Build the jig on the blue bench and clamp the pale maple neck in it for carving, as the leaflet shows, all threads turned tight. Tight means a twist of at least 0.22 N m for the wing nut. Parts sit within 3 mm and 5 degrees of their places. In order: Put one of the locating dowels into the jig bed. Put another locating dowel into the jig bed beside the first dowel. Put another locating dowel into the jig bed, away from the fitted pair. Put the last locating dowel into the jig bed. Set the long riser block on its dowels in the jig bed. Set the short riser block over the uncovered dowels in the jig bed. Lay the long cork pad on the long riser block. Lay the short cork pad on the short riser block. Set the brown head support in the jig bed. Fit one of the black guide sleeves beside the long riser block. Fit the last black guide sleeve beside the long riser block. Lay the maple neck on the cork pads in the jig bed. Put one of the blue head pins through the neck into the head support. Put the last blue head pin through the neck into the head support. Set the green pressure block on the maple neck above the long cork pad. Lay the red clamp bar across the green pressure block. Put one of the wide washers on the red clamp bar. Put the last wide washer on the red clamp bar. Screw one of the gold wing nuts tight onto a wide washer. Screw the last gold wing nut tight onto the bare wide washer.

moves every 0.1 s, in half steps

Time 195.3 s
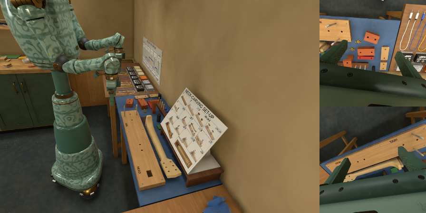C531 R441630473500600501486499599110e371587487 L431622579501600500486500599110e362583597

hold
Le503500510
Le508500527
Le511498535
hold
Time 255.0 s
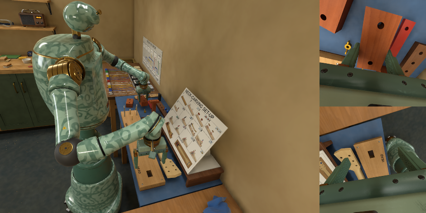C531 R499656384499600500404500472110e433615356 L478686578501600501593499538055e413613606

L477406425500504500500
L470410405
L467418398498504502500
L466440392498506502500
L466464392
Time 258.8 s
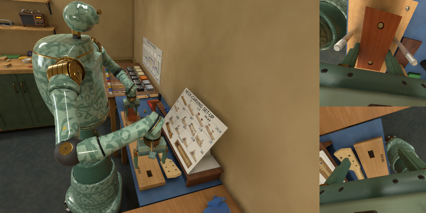C531 R499656384499600500404500472110e433615356 L461689524500600500595500530055e426630586

L500510500502500498500
L500502500502498498512e493506495
L500500500500500500500
L498500500
L498500500500500500500
L500498500
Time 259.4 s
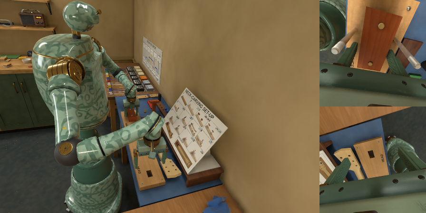C531 R499656384499600500404500472110e433615356 L461690524501600501595499530067e424631586

hold
L500496500
L500482500
L500462500
L500436500
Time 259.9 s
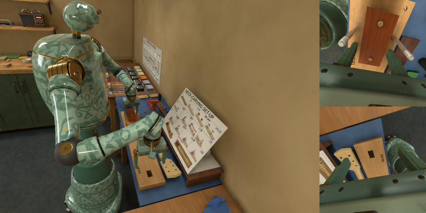C531 R499656384499600500404500472110e433615356 L461684524501600501595499530067e426630586

L500416502
L499420504
L498436512498502500505
L493464535496504501500
L487486563494508499500
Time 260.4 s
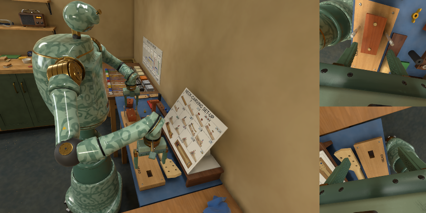C531 R499657383499600500404500472110e433615356 L460668528501600499596499528067e430621593

L481498590492512499500
L477500608490514497500e396442578
L477502617490514497500
L477508617490516497500
L479528616490516497500
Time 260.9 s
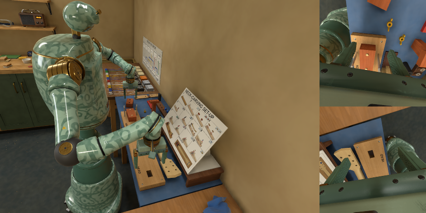C531 R499656384500600500404500472110e433615356 L454670557502599489599499516072e405604612

L477552617488516498500
L478572612488516498500
L479580602490514497500
L483566575493510497500
L489544548496508499500
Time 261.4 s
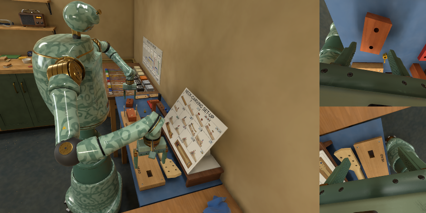C531 R499656384499600500404500472110e433615356 L449687582502598480600499504072e395591616

L495522523
hold
hold
hold
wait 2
L500498498
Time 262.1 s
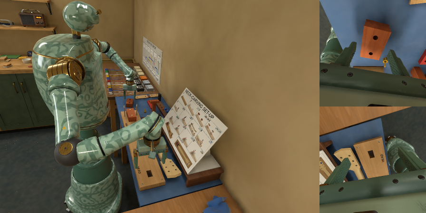C531 R499656384499600500404500472110e433615356 L449689584501598480600499503072e395591616

hold
hold
hold
L500506498
L500516498
L500528498
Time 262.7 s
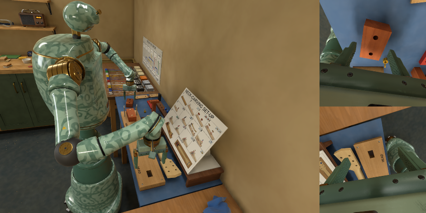C531 R499656384499600500404500472110e433615356 L449690583501598480600499503072e395593616

L500532498
L498528498
L498520500
L500512500
L500506500500500500460
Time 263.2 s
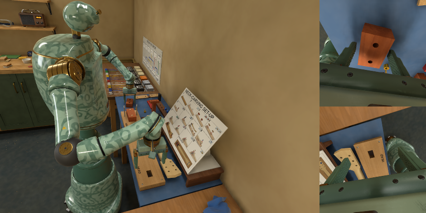C531 R499656384499600500404500472110e433615356 L449697583501598479600499503072e395598614

L500502500500500500460
L498500500500500500460
L498498500500500500490
L500498500500500500490
L500500500500500500490
L500496500
L500482500
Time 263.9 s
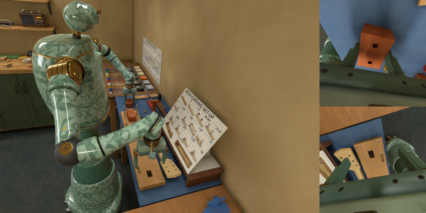C531 R499656384499600500404500472110e433615356 L449696583501598480600499503055e395598614

L502462498
L504434485
L510412468500498500500
L517400437500496500500
L525402409498494500500
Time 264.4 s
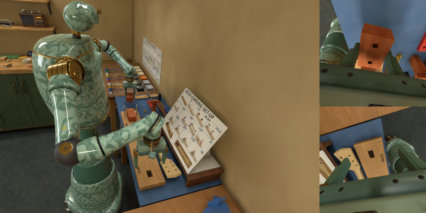C531 R499656384499600500404500472110e433615356 L451676574502598480600499505055e395589617

L530410390498494500500
L532424384498494500500
L531450382500494500500
L531478382498494500500
L531492382498494500500
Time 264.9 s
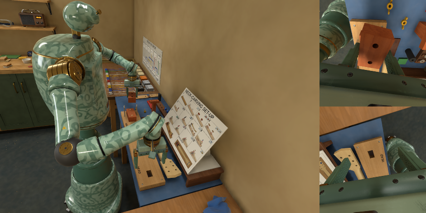C531 R499656384499600500404500472110e433615356 L459663544503598480599499511055e408605611

L531498382500494500500
L531498382500492500500
L531498382500492500500
L529498383500494500500
L530498385500494500500
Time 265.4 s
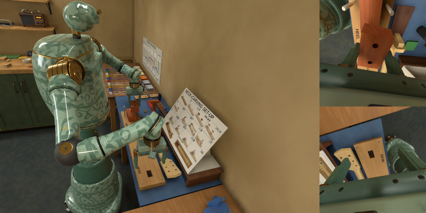C531 R499656384499600500404499472110e433615356 L468663513504598481599499516055e433622590

L530498385498492500500e572528400
L530498385498492498500e562524396
L529498383498494498500e557516393
L529498383498494498500e551508392
L530498385498492500500e542502389
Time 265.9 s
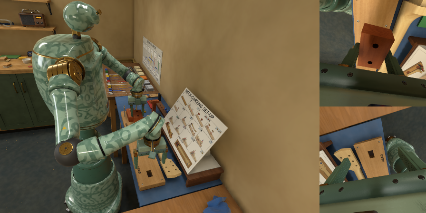C531 R499656384499600500404499472110e433615356 L476663482505598480597499523055e450627562

L530498385500492500500e532498388
L530504385498494498500
L530514386498494498500
L529538391498494498500
L528558399498494498500
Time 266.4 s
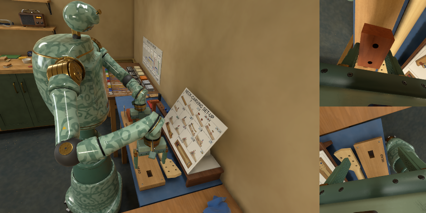C531 R499656383499600500404499472110e433615356 L484669452506598481596499528055e455625532

L520558426498494498500
L511544454
L505524481
hold
hold
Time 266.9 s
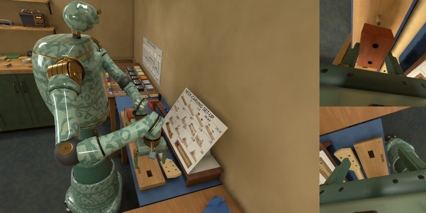C531 R499656384499600500404500472110e433615356 L486676443508598481595499530055e452625520

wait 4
L500500502
hold
L498500502
hold
hold
L498500502
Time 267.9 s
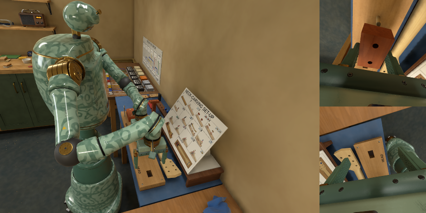C531 R499656384499600500404500472110e433615356 L486677444507598480595499530055e452626520

L499502506
L497502508
L496502511
L496502511
L497502510
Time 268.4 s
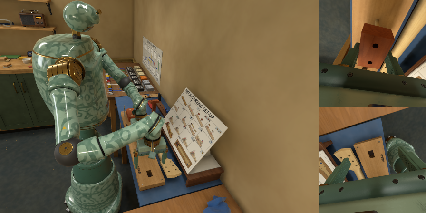C531 R499656384499600500404500472110e433615356 L486677446507598480595499530055e452627522

L497502510
L496502511
L495500509
L497500508
L497504508
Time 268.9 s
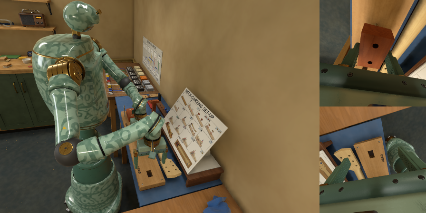C531 R499656384499600500404500472110e433615356 L485678448507598480595499530055e452628525

L499508504
L500510502
L500508500
L498506500
hold
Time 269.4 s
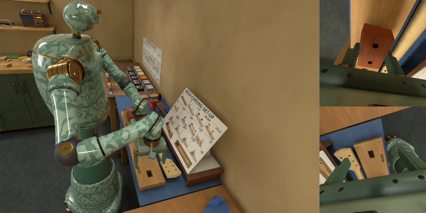C531 R499656383499600500404500472110e433615356 L485680449507598480595499530055e451628525

hold
L500500500
hold
hold
hold
L500506502
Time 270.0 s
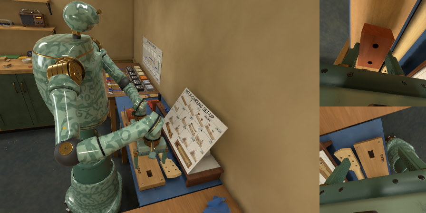C531 R499656383499600500404500472110e433615356 L485681449507598480595499530055e451629525

L500516502
L498530500
L498538498
L500534500
L500522502
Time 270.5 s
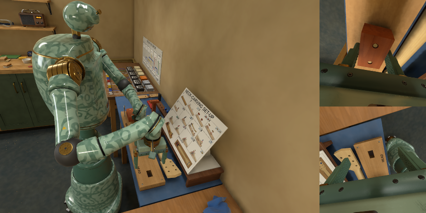C531 R499656383499600500404500472110e433615356 L485689449507598481595499530055e449630524

hold
L498502500500498500513
hold
hold
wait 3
L500496500
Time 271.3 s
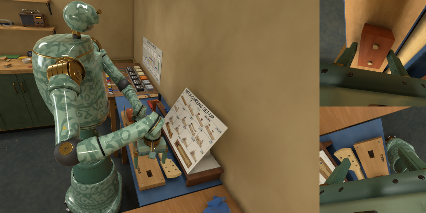C531 R499656383499600500404500472110e433615356 L485690449507598481595499531068e449630524

L500484500
L500464502
L499438508500498500500
L497418521500494502500
L495418549502486502500
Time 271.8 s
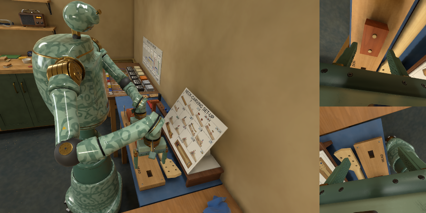C531 R499656383499600500404500472110e433615356 L485675452508598480594499534068e451629527

L493432576504478501500
L492458600504472501500
L490482615505468503500
L488498623505466505500
L488502623505464505500
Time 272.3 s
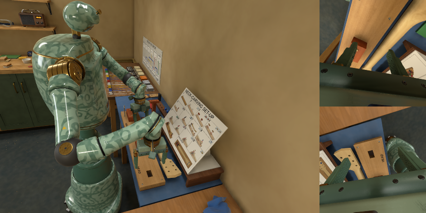C531 R499656384499600500404500472110e433615356 L482668479511598486582499558068e452629550

L488502623505464503500e470500599
L487502621505464503500e464496598
L487502621505466505500e461488595
L488502623503464506500e455482595
L488502623503464506500e451478592
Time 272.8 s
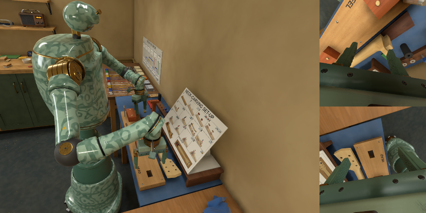C531 R499656384499600500404500472110e433615356 L479668511511599492559500581068e442627576

L487502621503464506500e446474587
L487500621503466506500e443468581
L487500621503466504500e439464578
L487500619503464504500e438460572
L487504619503464506500e437458564
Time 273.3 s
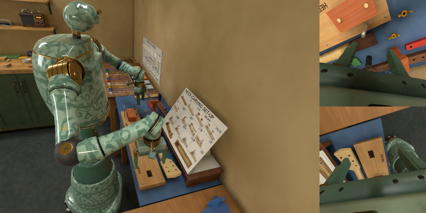C531 R499656384499600500404500472110e433615356 L476668542509600497531500595068e426618597

L487516619503466506500
L487534615503468504500
L488556599503472504500
L491572578500476502500
L495564547500486502500
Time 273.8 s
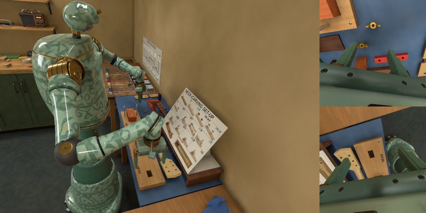C531 R499656384499600500404500472110e433615356 L473681568506600499506500600068e412612607

L497544523
L499520504502498500500
L498506500
hold
hold
hold
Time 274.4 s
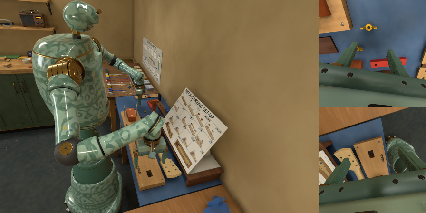C531 R499656384499600500404500472110e433615356 L473685569506600501504499600068e411613606

B504507500
B511517500
B517525500
L503506508498500500500 B518527500
B514522500
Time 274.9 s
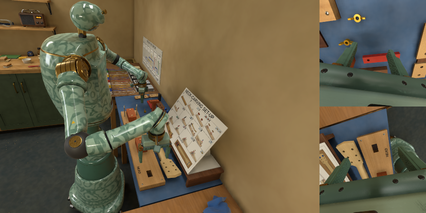C531 R504656393499600500404499472110e438615366 L478685579506600500504500600068e415613615

L497496496 B507511500
hold
hold
hold
hold
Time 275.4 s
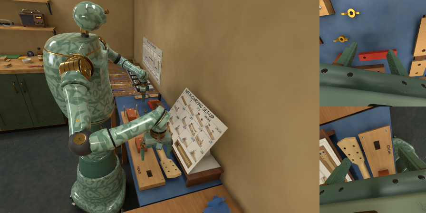C531 R505656395500600500404500472110e439615369 L479685581506600500504499600068e417613618

hold
hold
hold
hold
hold
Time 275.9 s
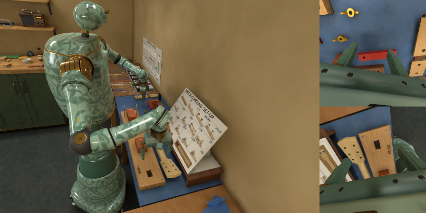C531 R505656396499600500404500472110e439615369 L479685581506600500504500600068e417613618

L498500514500496500500
L496500531500490502500
L493500560500482502500
L488500585498476502500
L487500605499470504500
